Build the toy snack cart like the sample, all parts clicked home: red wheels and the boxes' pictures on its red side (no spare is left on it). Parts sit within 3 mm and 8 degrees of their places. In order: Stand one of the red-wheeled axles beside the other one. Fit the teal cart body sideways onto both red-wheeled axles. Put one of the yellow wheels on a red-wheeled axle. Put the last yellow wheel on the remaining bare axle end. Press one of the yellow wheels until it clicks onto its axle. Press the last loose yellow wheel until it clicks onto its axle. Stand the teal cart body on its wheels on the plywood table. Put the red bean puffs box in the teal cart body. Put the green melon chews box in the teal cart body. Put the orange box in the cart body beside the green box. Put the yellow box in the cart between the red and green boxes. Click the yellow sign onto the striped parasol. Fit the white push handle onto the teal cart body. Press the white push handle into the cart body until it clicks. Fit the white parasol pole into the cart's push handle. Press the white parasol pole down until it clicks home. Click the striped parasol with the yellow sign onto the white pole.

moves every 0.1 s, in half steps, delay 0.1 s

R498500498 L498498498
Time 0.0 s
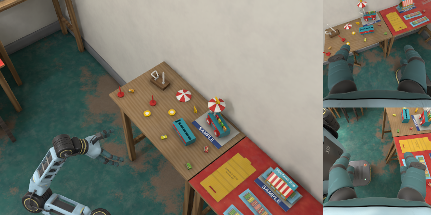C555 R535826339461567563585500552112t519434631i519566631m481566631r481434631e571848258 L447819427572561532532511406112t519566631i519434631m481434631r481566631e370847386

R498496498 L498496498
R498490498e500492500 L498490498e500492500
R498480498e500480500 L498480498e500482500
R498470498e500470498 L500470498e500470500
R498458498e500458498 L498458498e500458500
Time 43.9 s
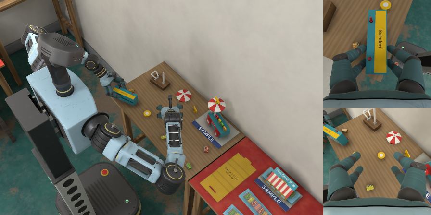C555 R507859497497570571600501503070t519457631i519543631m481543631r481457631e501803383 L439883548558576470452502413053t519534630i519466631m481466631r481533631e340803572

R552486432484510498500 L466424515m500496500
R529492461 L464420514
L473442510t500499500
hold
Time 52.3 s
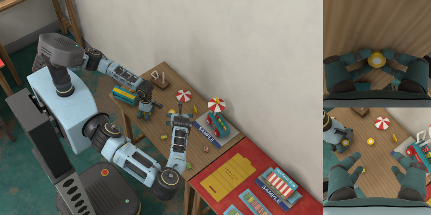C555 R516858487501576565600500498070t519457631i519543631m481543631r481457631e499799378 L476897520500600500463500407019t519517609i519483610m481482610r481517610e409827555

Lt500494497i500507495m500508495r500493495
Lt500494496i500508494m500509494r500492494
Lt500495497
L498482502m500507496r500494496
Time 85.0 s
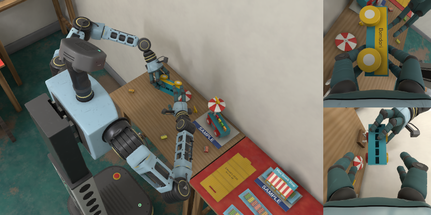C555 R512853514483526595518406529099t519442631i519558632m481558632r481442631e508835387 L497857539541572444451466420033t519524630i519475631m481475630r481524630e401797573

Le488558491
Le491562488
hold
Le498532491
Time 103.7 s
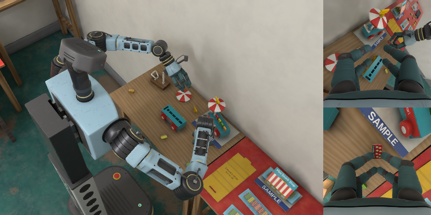C555 R542880472505597524599498487014t519485630i519515631m481506627r481494627e518821385 L525844525556566450483450415026t519521631i519479631m481479631r481521631e418809565

R458462579547504492500
R458464579546504494500
R458462579546504494500e490514498
R457464581546502494500
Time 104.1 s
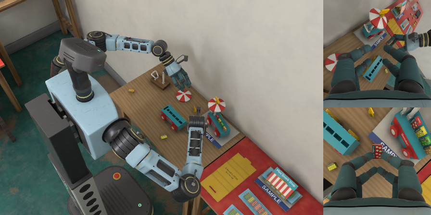C555 R536874485510587548599497484014t519485630i519515631m481506627r481494627e516823384 L524844526556566450483450415026t519521631i519479631m481479631r481521631e418809565

R455464580546502494500
R455464580548502495500
R456464578548504495500
R456464578548504495500
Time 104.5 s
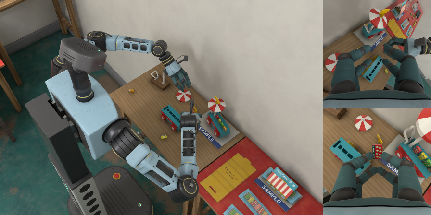C555 R529868499513572568598499482014t519485630i519515631m481506627r481494627e514828385 L524844526556566450483450415026t519521631i519479631m481479631r481521631e418809565

R458464579546502494500
R460466575544502494500
R469476555532502495500
hold
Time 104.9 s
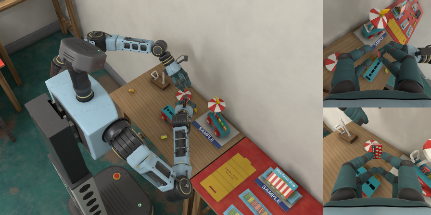C555 R524862511516553583598500481014t519485630i519515631m481506627r481494627e508836389 L524844526556566450483450415026t519521631i519479631m481479631r481521631e418809565

R492494510
hold
hold
hold
hold
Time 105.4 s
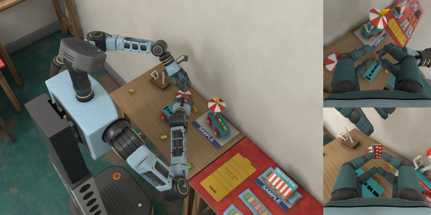C555 R523861513517550585598500480014t519485630i519515631m481506627r481494627e507837390 L524844526556566450483450415026t519521631i519479631m481479631r481521631e418809565

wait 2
L505516489500502500500
L511534480502504500500e521508488
L514546473
L515544471
L509530479
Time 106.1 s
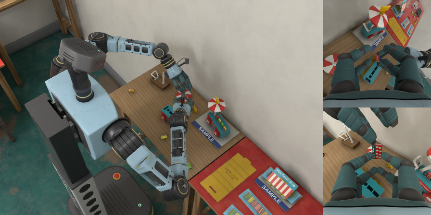C555 R523861513517551585598500480014t519485630i519515631m481506627r481494627e507838390 L526849523555567449482451415026t519521631i519479631m481479631r481521631e421811563

hold
L501504496
hold
hold
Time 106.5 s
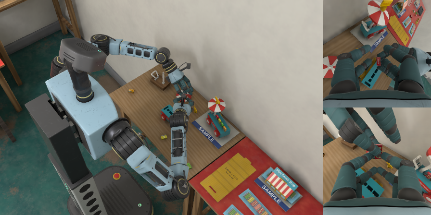C555 R523861513517551585598500480014t519485630i519515631m481506627r481494627e507838390 L527852521555567450482451415026t519521631i519479631m481479631r481521631e422811562

hold
Lt500495500i500505500m500505500r500495500
hold
L496498499t500495500i500505500m500505500r500495500
Lt500495500i500505500m500505500r500495500
Rt500512496i500479491 Lt500495500i500505500m500505500r500495500
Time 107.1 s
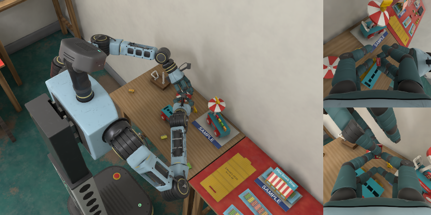C555 R523861513517551585598500480014t519485630i519515631m481506627r481494627e507838390 L527852521555567450482451415016t519516631i519484631m481484631r481516631e422811562

Lt500495500i500505500m500505500r500495500
Lt500495500i500505500m500505500r500500499
Lt500495500i500505500m500505500r500501500
Lt500495500i500505500m500505500
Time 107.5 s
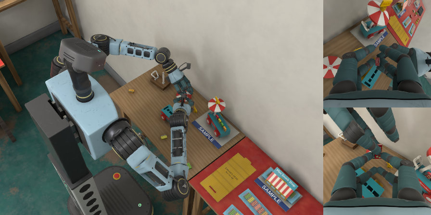C555 R523861513517551585598500480014t519485631i519515631m481506627r481494627e507838390 L527852521555567450482451415005t519510631i519489631m481489631r481514631e422811562

Lt500495500i500505500m500505500
Lt500499499i500502499m500502499r500497499
Lt500496497i500507496m500508496r500490496
hold
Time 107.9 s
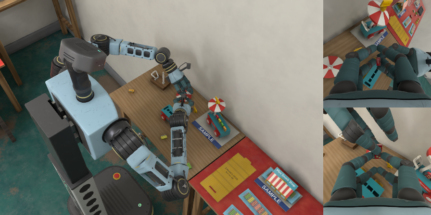C555 R523861513517551585598500480014t519485631i519515631m481506627r481494627e507837390 L527852521555567450482451415000t519506631i519492631m481492632r481515632e422811562

Lt500493496i500512494m500513493r500486494
Lt500499500i500503499m500504498r500495498
Lt500499500
hold
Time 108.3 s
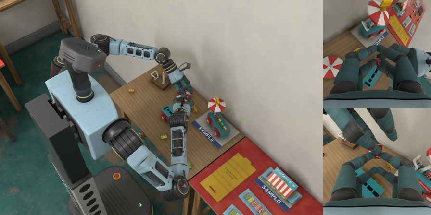C555 R523861513517550585598500480014t519485631i519515631m481506627r481494627e507838390 L527852521555567450482451415000t519506630i519494630m481492631r481514631e422811562

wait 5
Rt500506498i500490496m500496498r500505498
R498498498t500501500i500501500m500499500r500499500
Rt500498500i500502500m500502500r500498500
R497496493t500496500i500504500m500504500r500496500
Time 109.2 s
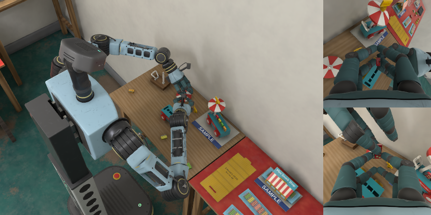C555 R523861513517551585598500480017t519484631i519517631m481507628r481492628e507837390 L527852521555567450482451415000t519507630i519493630m481492631r481514631e422811562

R495492478t500491499i500508499m500511501r500490501 L496498499
R490486463t500491500i500508500m500513503r500487503
R488482452t500495500i500505500m500512503r500488503e503468451
R487482450t500499500m500509502r500491502
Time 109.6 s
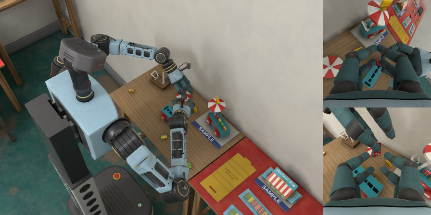C555 R522860508517551585598500480033t519475631i519524631m481518630r481482630e507835385 L527852521555567450482451415000t519507630i519493630m481492631r481514631e421811562

R490486463
hold
hold
hold
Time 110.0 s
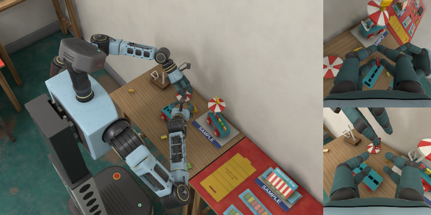C555 R521858503517550585598500480033t519475631i519524631m481523631r481477631e507831380 L527852521555567450482451415000t519507630i519493630m481492631r481514631e422811562

hold
L498498500
Rm500501500
hold
hold
R498498500
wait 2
R503508470488494497500 L487506493508508492500
R507516442475488494500 L476516488516518483500
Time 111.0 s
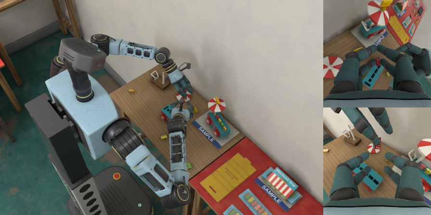C555 R521858503517551585598500480033t519475631i519524631m481524631r481477631e508831380 L527852521555567450482451415000t519507630i519493630m481492631r481514631e421811562

R510524420463484492500 L467524484524526477500
R510526412457484490500 L463526483527528473500
R510526410455482490500 L463526483527528473500
R510528410455482490500 L463526483525528473500
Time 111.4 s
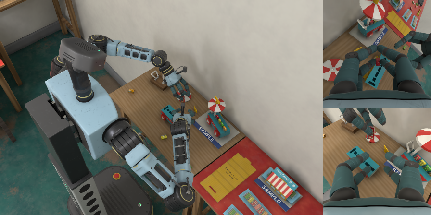C555 R522862491513565575599492489033t519475631i519524631m481524631r481477631e512818373 L523855519557566451465465413000t519507630i519493630m481492631r481514631e416814564

R510528410455482492500 L463526483527528473500
R510528410455482492500 L463526481527528473500
R511528408455482492500 L463526481527528471500
R511528408456480494500 L465526482527528471500
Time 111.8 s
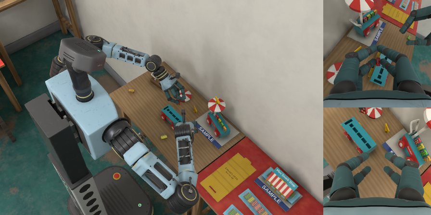C555 R524867476510581558599486501033t519475631i519524631m481524631r481477631e513808369 L517860516559564451448485416000t519507630i519493630m481492631r481514631e411816565

R510528410456478496500 L463528483527528473500
R510528410457476499500 L463528483529528474500
R510530410457476500500 L463528483529528474500
R510530410456476502500 L465526482529528474500e476502505
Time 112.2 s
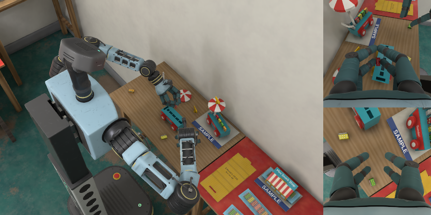C555 R526872461506592538598486517033t519475631i519524631m481524631r481477631e513802366 L512864513561562452434506425000t519507630i519493630m481492631r481514631e406818565

R510530410456476502500 L465526484529528474500
R510528410456476502500 L465524482526526475500
R512530410457476500500 L474518488519518482500
R509528416459478501500
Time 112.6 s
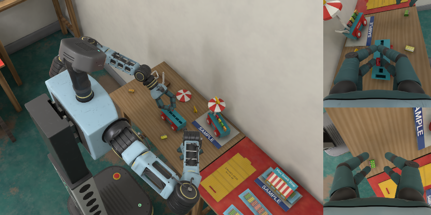C555 R528877446501599516595493532033t519475631i519524631m481524631r481477631e513800366 L506869511563561452427527438000t519507630i519493630m481492631r481514631e402819566

R508520438469484501500
R504510466
L496500499
hold
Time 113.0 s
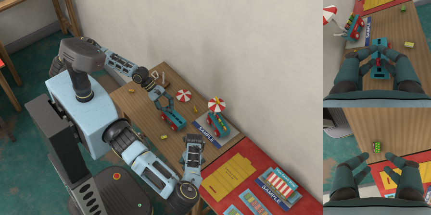C555 R529881437500600501591500540033t519475631i519524631m481524631r481477631e513800366 L505870510564560452426531441000t519507630i519493630m481492631r481514631e401819566

hold
hold
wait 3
L500504498
L503510497
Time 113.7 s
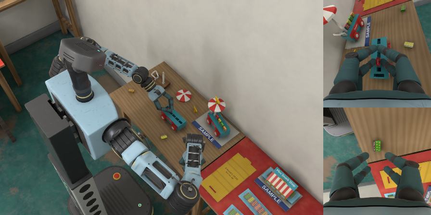C555 R529881436500600500591500541033t519475631i519524631m481524631r481477631e513800366 L505870510564560452426531441000t519507630i519493630m481492631r481514631e401819566

L503514497
L500514498
L496510499
L494506501
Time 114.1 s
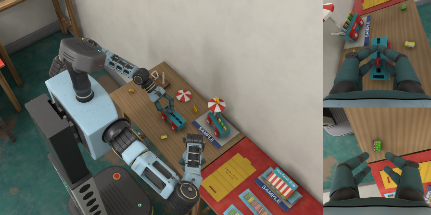C555 R529881436500600500591500541033t519475631i519524631m481524631r481477631e513800366 L506872510564560452426531441000t519507630i519493630m481492631r481514631e402820565

L495504503501500506500
L500502502498498516500
L505500503496498526500
L510500502494496534500
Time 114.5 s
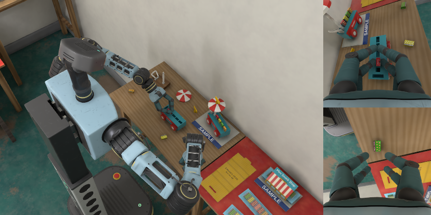C555 R529881436500600500591500541033t519475631i519524631m481524631r481477631e513800366 L506873510560564452424526440000t519507630i519493630m481492631r481514631e404819565

L514502503494496538500
L514502501494498536500
L512504501493498531500
L510506500494498527500
